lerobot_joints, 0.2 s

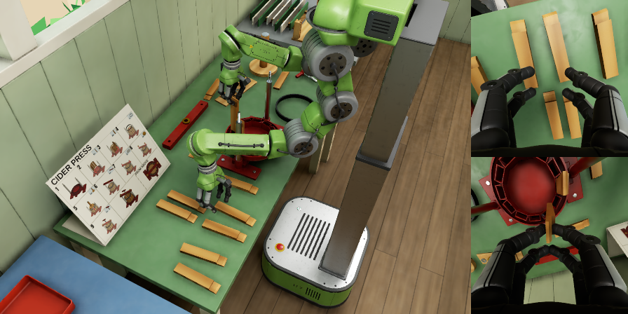R joints -34 -5 57 63 116 153 78, 442 48 249, 1 0 -100, 32 95 1, 3, tips 18 -10 147, 18 9 147, -18 4 146, -18 -7 146. L joints 33 -19 38 80 120 134 -8, 314 406 100, -21 8 -97, 24 97 3, 43, tips 18 30 146, 18 -30 147, -18 -29 146, -18 29 146. Torso joints 798. Base. Camera -126 1119 1228, 31 -61 -73, -89 -46 0
{"right_j1.pos": -34.2, "right_j2.pos": -4.6, "right_j3.pos": 57.1, "right_j4.pos": 62.8, "right_j5.pos": 115.7, "right_j6.pos": 152.7, "right_j7.pos": 78.4, "right_grip.pos": 2, "right_thumb_x.pos": 18.4, "right_thumb_y.pos": -9.8, "right_thumb_z.pos": 146.9, "right_index_x.pos": 18.4, "right_index_y.pos": 9.1, "right_index_z.pos": 147.0, "right_middle_x.pos": -18.4, "right_middle_y.pos": 4.4, "right_middle_z.pos": 145.8, "right_ring_x.pos": -18.4, "right_ring_y.pos": -6.7, "right_ring_z.pos": 145.7, "left_j1.pos": 33.3, "left_j2.pos": -19.0, "left_j3.pos": 37.7, "left_j4.pos": 79.7, "left_j5.pos": 119.7, "left_j6.pos": 133.5, "left_j7.pos": -8.3, "left_grip.pos": 34, "left_thumb_x.pos": 18.4, "left_thumb_y.pos": 29.6, "left_thumb_z.pos": 146.4, "left_index_x.pos": 18.4, "left_index_y.pos": -29.5, "left_index_z.pos": 146.5, "left_middle_x.pos": -18.4, "left_middle_y.pos": -29.2, "left_middle_z.pos": 146.2, "left_ring_x.pos": -18.4, "left_ring_y.pos": 29.2, "left_ring_z.pos": 146.4, "t1.pos": 798.1, "forward.pos": 0.0, "left.pos": 0.0, "turn_left.pos": 0.0}

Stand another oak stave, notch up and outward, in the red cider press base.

{"right_j1.pos": -36.1, "right_j2.pos": -4.1, "right_j3.pos": 54.4, "right_j4.pos": 64.5, "right_j5.pos": 116.3, "right_j6.pos": 151.9, "right_j7.pos": 97.7, "right_grip.pos": 0, "right_thumb_x.pos": 18.4, "right_thumb_y.pos": 0.7, "right_thumb_z.pos": 141.8, "right_index_x.pos": 18.4, "right_index_y.pos": -6.6, "right_index_z.pos": 139.9, "right_middle_x.pos": -18.4, "right_middle_y.pos": -7.7, "right_middle_z.pos": 139.4, "right_ring_x.pos": -18.4, "right_ring_y.pos": 4.9, "right_ring_z.pos": 140.1, "left_j1.pos": 46.4, "left_j2.pos": -19.6, "left_j3.pos": 31.5, "left_j4.pos": 82.6, "left_j5.pos": 137.2, "left_j6.pos": 118.2, "left_j7.pos": 2.7, "left_grip.pos": 34, "left_thumb_x.pos": 18.4, "left_thumb_y.pos": 29.6, "left_thumb_z.pos": 146.4, "left_index_x.pos": 18.4, "left_index_y.pos": -29.6, "left_index_z.pos": 146.5, "left_middle_x.pos": -18.4, "left_middle_y.pos": -28.7, "left_middle_z.pos": 146.1, "left_ring_x.pos": -18.4, "left_ring_y.pos": 28.8, "left_ring_z.pos": 146.4, "t1.pos": 799.6, "forward.pos": 0.0, "left.pos": 0.0, "turn_left.pos": 0.0}
